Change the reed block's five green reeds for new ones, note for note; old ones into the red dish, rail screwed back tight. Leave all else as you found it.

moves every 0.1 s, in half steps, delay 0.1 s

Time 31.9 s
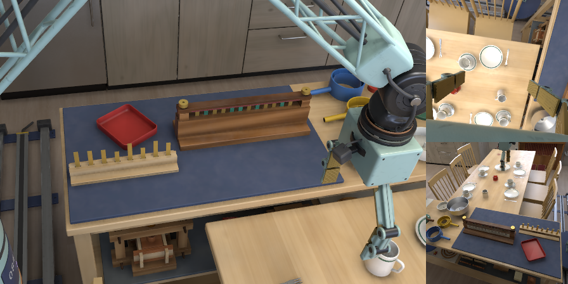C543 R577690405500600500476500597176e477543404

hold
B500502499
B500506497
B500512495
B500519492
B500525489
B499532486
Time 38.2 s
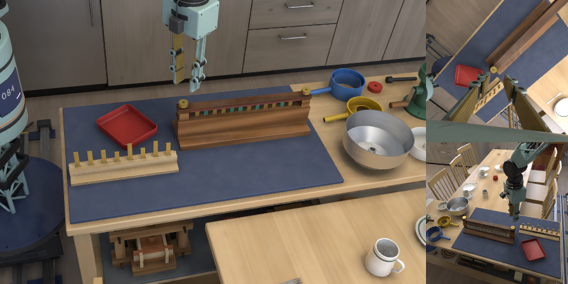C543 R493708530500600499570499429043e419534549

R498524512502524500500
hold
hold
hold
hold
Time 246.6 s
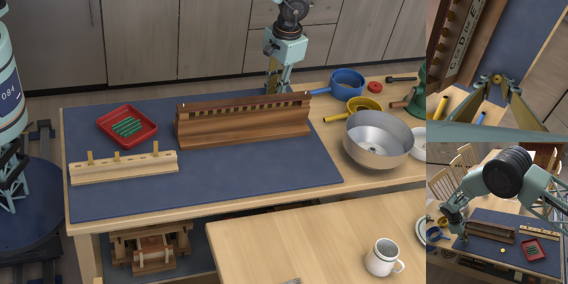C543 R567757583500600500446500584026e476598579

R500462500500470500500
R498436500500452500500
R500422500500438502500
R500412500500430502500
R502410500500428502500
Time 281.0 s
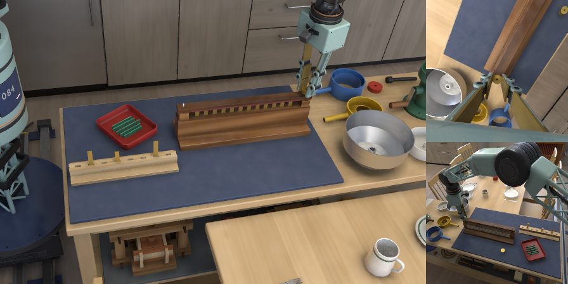C543 R585726556500600500458500591026e475598562

R498500500500588500500
R498500500500586500500
R498500500500586500500
R498500500500586500500
R498500500500586500500
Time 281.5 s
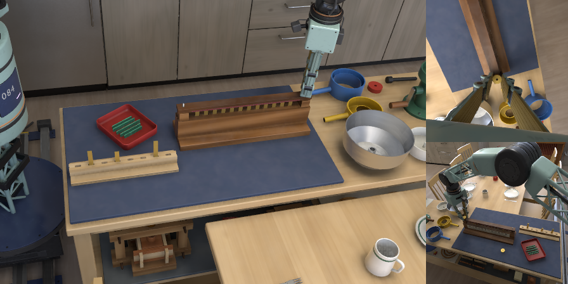C543 R585726556500600500533500594026e475598562

R498500502500586500500
R498500502500588500500
R498500502500588500500
R498500500502586500500
R498500500502586500500
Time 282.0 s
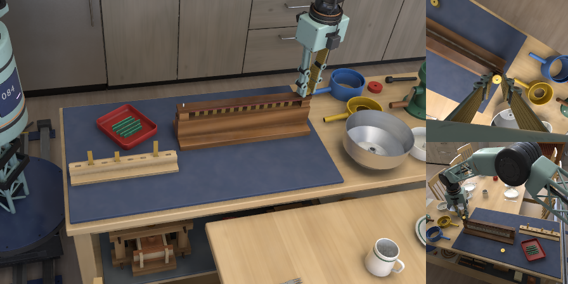C543 R585726556500600500590500544026e475598562

R498500500502586500500
R498500502500586500500
R498500502500586500500
R500500502500588500500
R500500500500586500500
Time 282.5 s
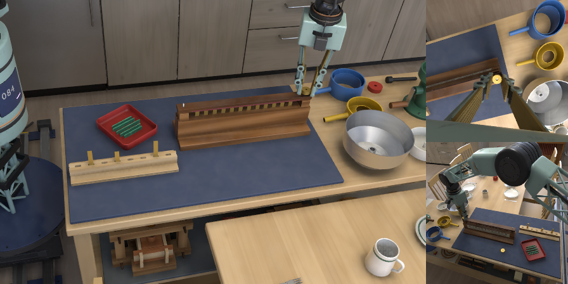C543 R585726556500600500595500468026e475598562

R500500500500586500500
R500502500500586500500
R500502502500586500500
R500502502500586500500
R500502500500584500500
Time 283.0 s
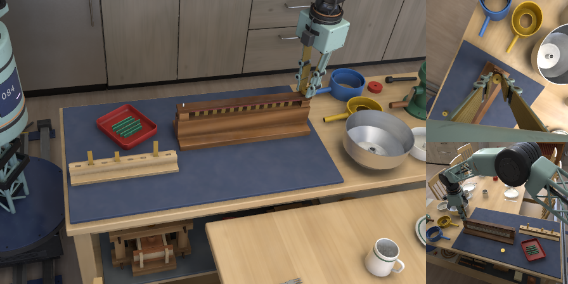C543 R585726556500600500546500411026e475598562

R500502500500556500500
hold
R500500500500504500500
hold
hold
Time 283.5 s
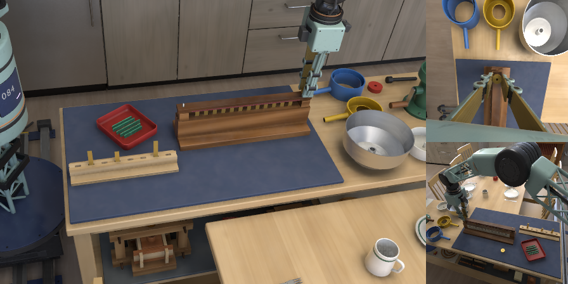C543 R585726556500600500514500401026e475598562

R500500500500500500510
R500500500500500500508
hold
hold
R500500500500496500500
R500500500500468500500
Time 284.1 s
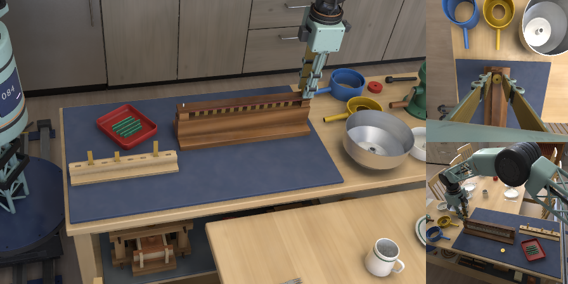C543 R585726556500600500515500401035e475598562

R500500500500436500500
R500500500500418500500
R500500500500414500500
R500500500500414500500
R500500500500414500500
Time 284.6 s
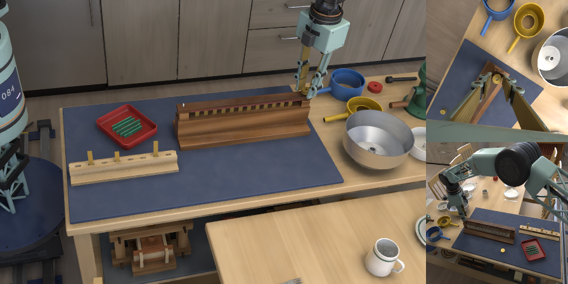C543 R585726556500600500574500432035e475598562

R500500500500414500500
R500500500500414500500
R500500500500414500500
R500500500500414500500
R500500500500414500500
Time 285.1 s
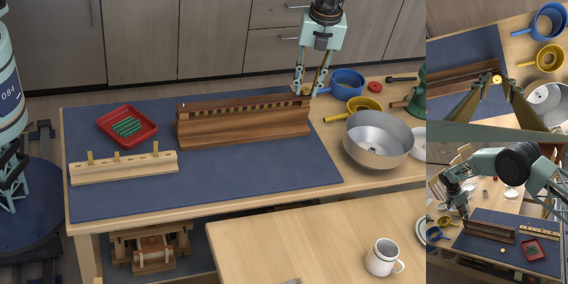C543 R585726556500600500600500503035e475598562

R500500500500414500500
R500500500500414500500
R500500500500416500500
R500500500500416500500
R500500500500414500500
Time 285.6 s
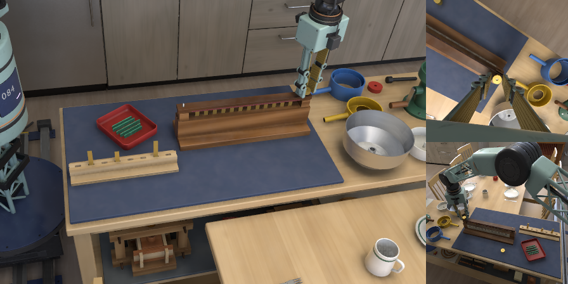C543 R585726556500600500570500571035e475598562

R500500500500414500500
R500500500500414500500
R500500500500414500500
R500500500500414500500
R500500500500414500500
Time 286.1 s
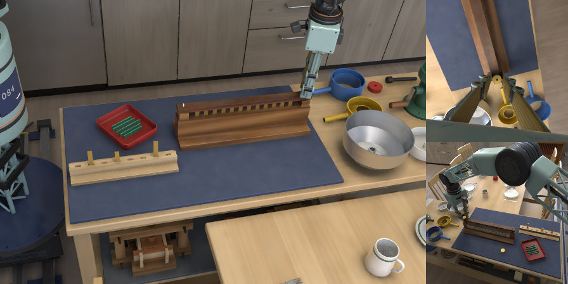C543 R585726556500600500500500600035e475598562

R500500500500414500500
R500500500500430500500
R500502500500462500500
hold
R500500500
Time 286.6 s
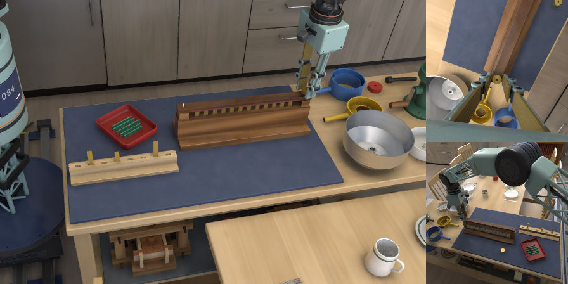C543 R585726556500600501454500589035e475598562

R500498500498502500465
hold
R500500502500500500500
hold
hold
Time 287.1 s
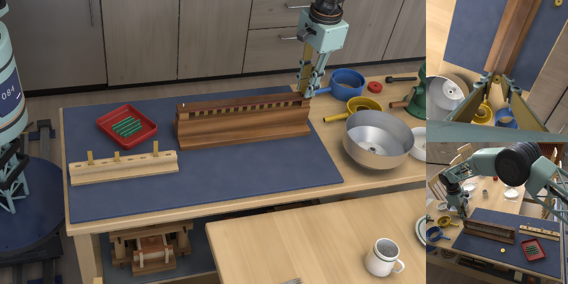C543 R585726556500600500454500589026e475598562

hold
hold
hold
R500500500500534500500
R500500500500570500500
R500500500502586500500
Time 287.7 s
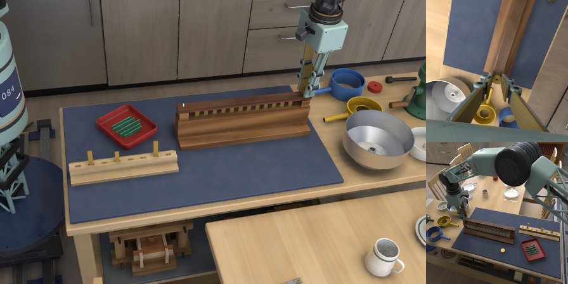C543 R585726556500600500476500597025e475598562

R500500500500586500500
R500500500500586500500
R500502500500586500500
R500502500500588500500
R500502500500586500500
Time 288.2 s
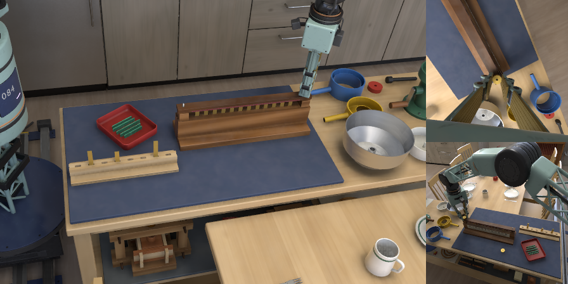C543 R585726556500600500551500586025e475598563

R500502500500586500500
R500502500500584500500
R500502500500568500500
R498502500500550500500
R498502500500540500500
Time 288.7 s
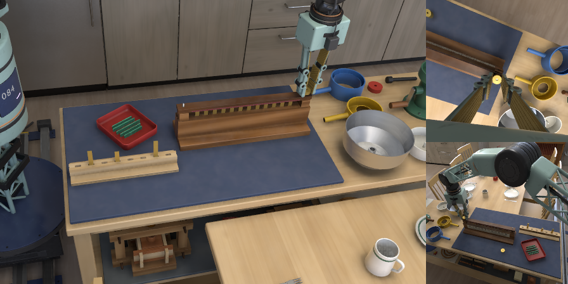C543 R585726556500600500592500539025e475598562

R498502500500538500500
R498502500500538500500
R498502500500540500500
R498502500500540500500
R498502500500540500500
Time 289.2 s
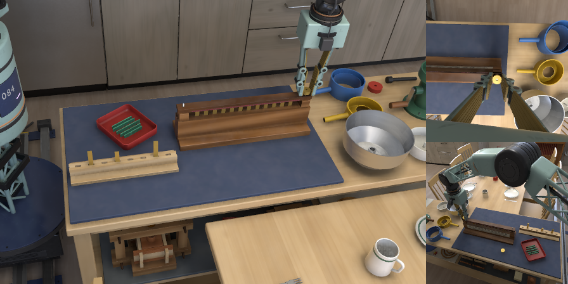C543 R585726556500600500600500507026e475598562

R498500500500532500500
R500500500500500500500
hold
hold
hold
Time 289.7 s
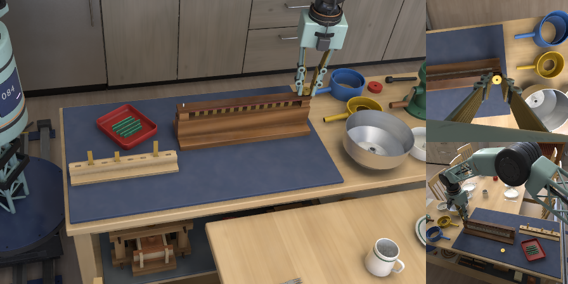C543 R585726556500600500600500500026e475598562

hold
R500500500500502500500
R500500500500512500500
R500500500500524500500
R500498500500522500500
R500498500
hold
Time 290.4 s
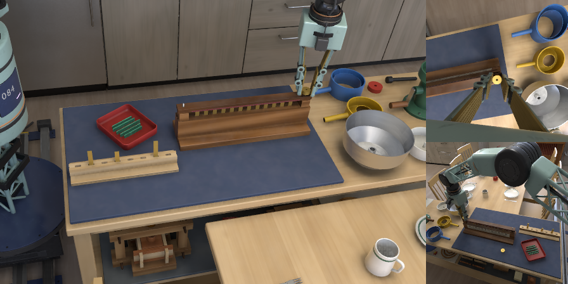C543 R585726556500600500599500489026e475598562

hold
hold
hold
R500496500
hold
hold
R500496500500502500517
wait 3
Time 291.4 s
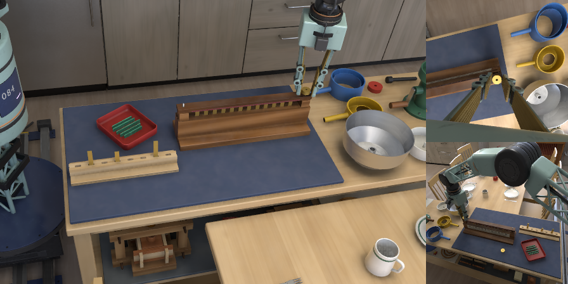C543 R585726556500600500599500488044e475598562

hold
hold
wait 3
R500502500
hold
hold
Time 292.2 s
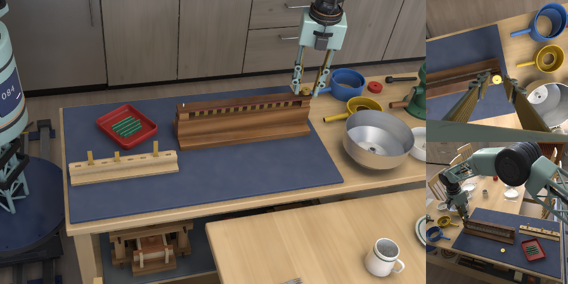C543 R585726556500600500599500488043e475598562

hold
R500476500
R496454501
R486442502
R475454502500496500500
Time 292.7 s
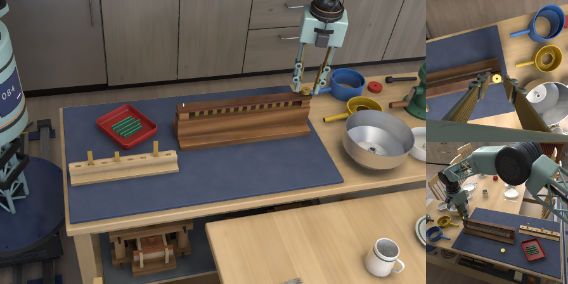C543 R584720556500600500599500488043e473593563

R469474503500486502500
R465488505500474502500
R446498506500464502500
R422498506500456502500
R399494508500448502500
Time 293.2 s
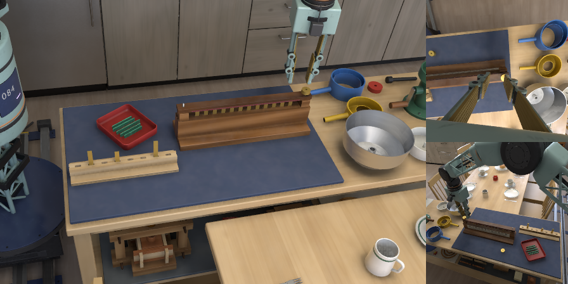C543 R574716557501600500600499508043e465579564

R391498511500442502500
R385500510502438502500
R383498510501438504500
R383498510499440506500
R385498512499440506500
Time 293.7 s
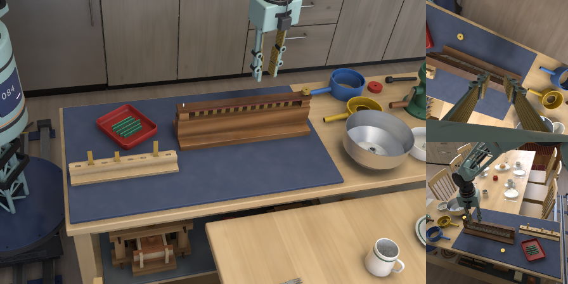C543 R546715559502600500582498557043e448558565

R385498510499440506500
R383500508501438506500
R385500510501438506500
R389502511499440504500
R403506509499440504500
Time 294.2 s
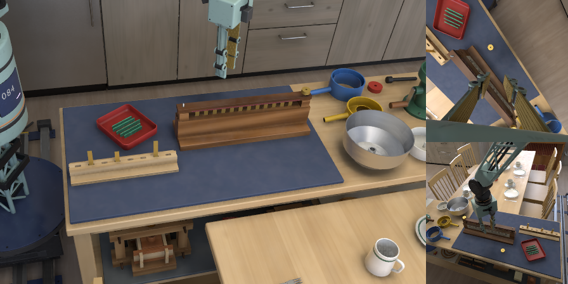C543 R516715562502600500540499592043e433543567

R420510508499440506500
R447516504501452506500
R461522504501462506500
R463544502499462504500
R461570504499456504500
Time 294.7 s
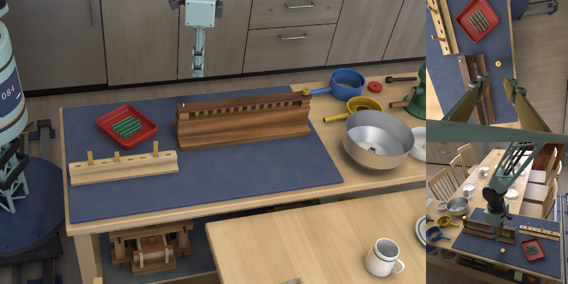C543 R500719564501600500496500600043e429540567

R469590503500450502500
R486594500500448502500
R496578499500458500500
R498554500500472500500
R498526500500486500500
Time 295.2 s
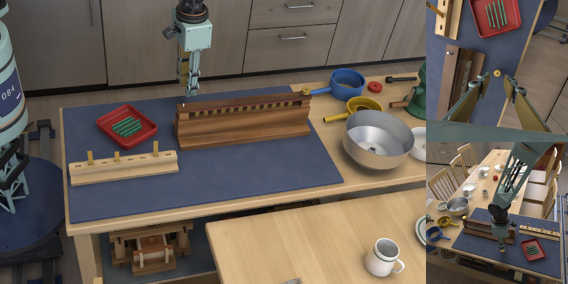C543 R494740564500600500457500590043e442551567

hold
hold
R500498500500500498500
hold
hold
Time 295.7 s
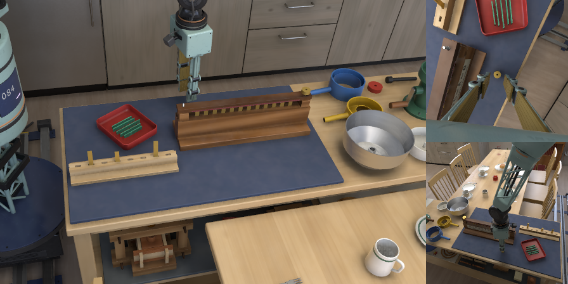C543 R495742564500600500453500588043e442552567

R500518500
R500538502
R500556502
R500556502
R500550500
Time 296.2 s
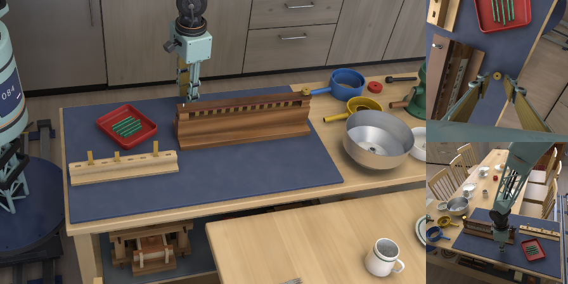C543 R494750565500600500453500588043e449558567

R500540500
R498522500
hold
hold
R500498500500500500460
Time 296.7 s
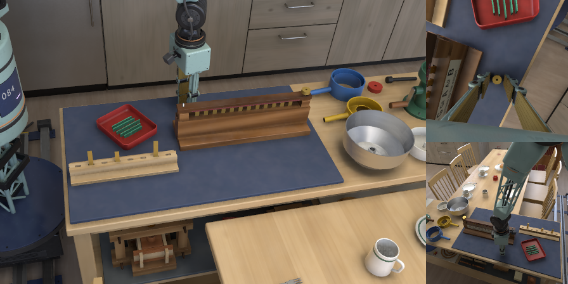C543 R494757565500600500453500588043e452562566

R502500500500500500460
R502500500500500500460
R500500500
R500500500500500500465
hold
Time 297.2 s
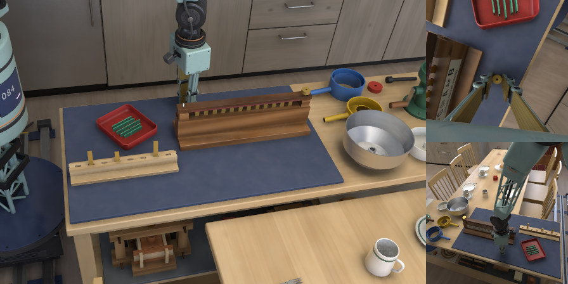C543 R494757565500600500453500588027e452562566

hold
hold
R500478500500484500500
R500454500500466500500
R498426500500446500500
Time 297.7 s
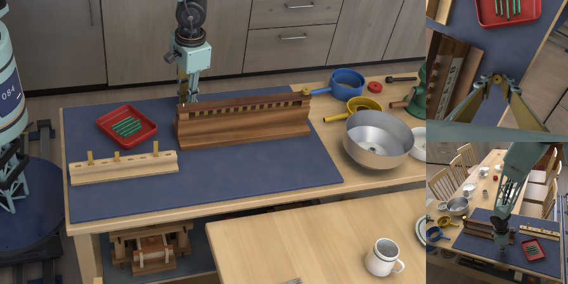C543 R495753565500600500444500583026e449559566

R500414500500432502500
R500404500500426502500
R500402500500424502500
R500404500500424502500
R501408496500424502500
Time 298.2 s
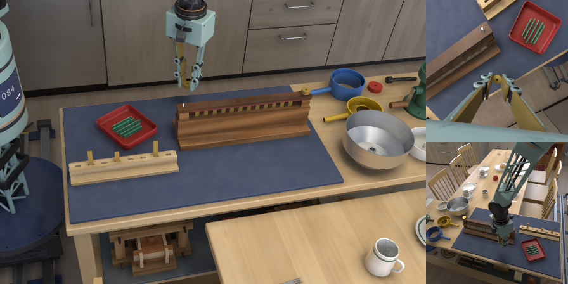C543 R494729565501600500405501532026e433543567

R500424488500428502500
R498442475500432502500
R499460455500434502500
R497468439500432502500
R494482424500430500500
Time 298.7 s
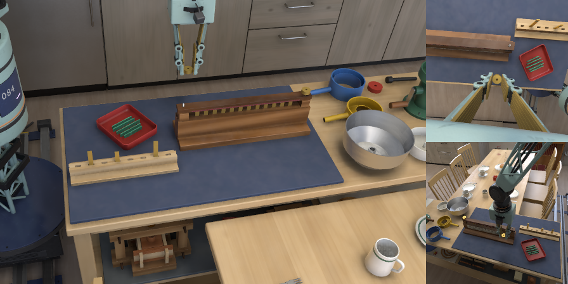C543 R494715556500600500405500470026e423536563

R493494416500430500500
R493500414498434500500
R494500420498438502500
R495502441496448499500
R498506461496458499500
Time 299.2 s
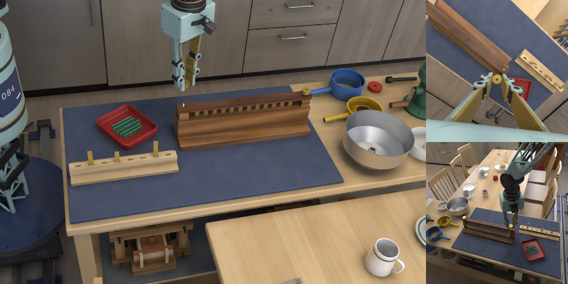C543 R492714537500600502436501423026e421536551

R497514477496476499500
R499522482
R498532486498498500500
R501534492
R500526498
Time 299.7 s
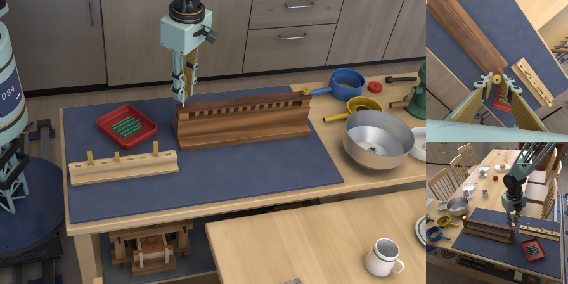C543 R492720532500600500445500417026e425539548

hold
R500500500500500500500
R500498500
hold
R500502500
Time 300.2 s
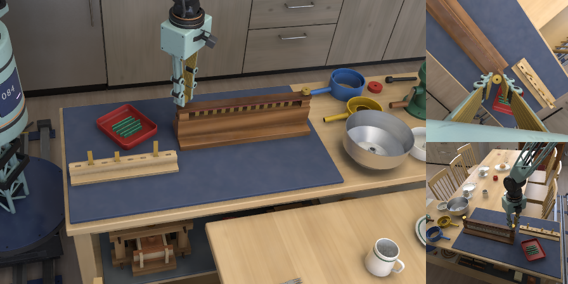C543 R492722532500600500445500417026e426540548

R502506500
R502510500
R502510500
R500510500
R500510500
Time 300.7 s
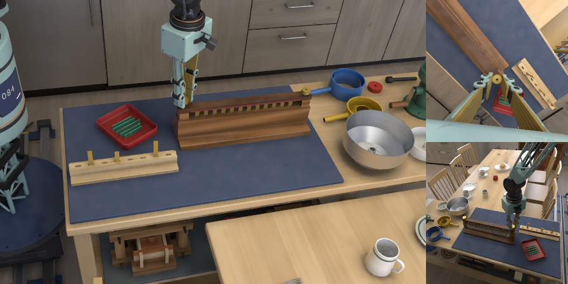C543 R492724532500600500445500417026e428541548

R500510500
R500510500
hold
R500504500
R500500500500500500500
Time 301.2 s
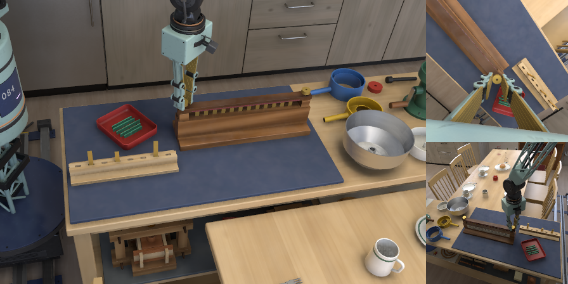C543 R492725532500600500445500417026e429542547

hold
hold
hold
hold
hold
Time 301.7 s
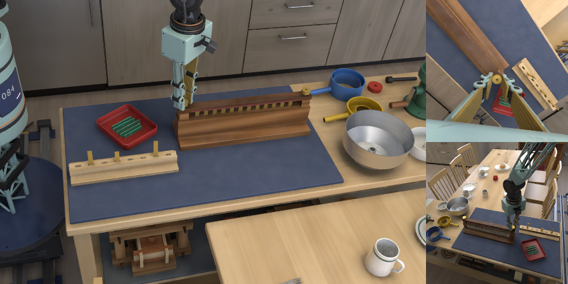C543 R492725532499600500445500417026e429542547

R500500500498532498500
R500500500498566498500
R500500500500584500500
R500500500502584500500
R500500500500584500500
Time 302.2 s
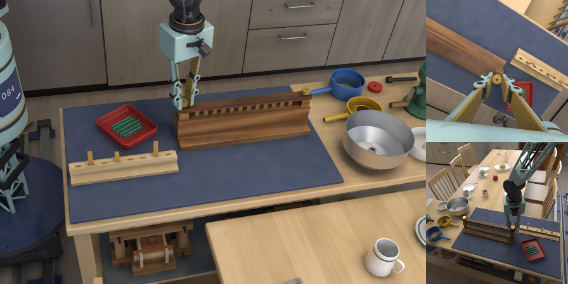C543 R492725532500600500410500456026e429542547

R500500500498584500500
R500500500500584500500
R500500500502586498500
R498500500500586500500
R498500500500584500500
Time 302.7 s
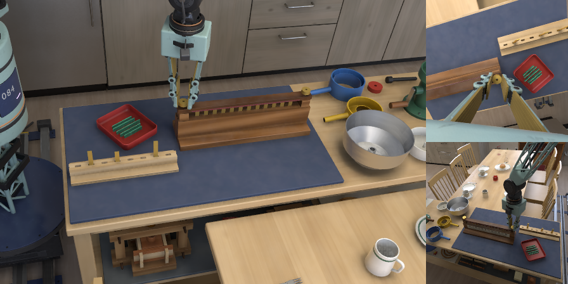C543 R492725532500600500405500530026e429542547

R498500500500582500500
R498500500500584500500
R498500500500584502500
R498500500500584502500
R498500500500586500500
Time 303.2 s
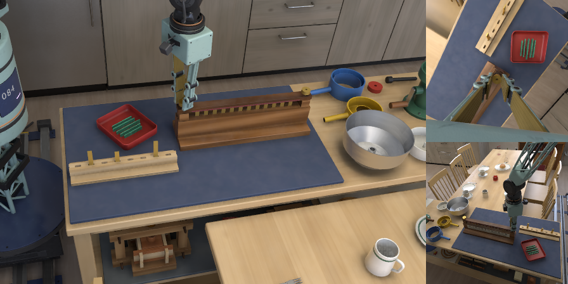C543 R492725532500600500450500587026e429542547

R498500500500586500500
R498500500500584500500
R498500500500584500500
R498500500500584500500
R498500500500584500500
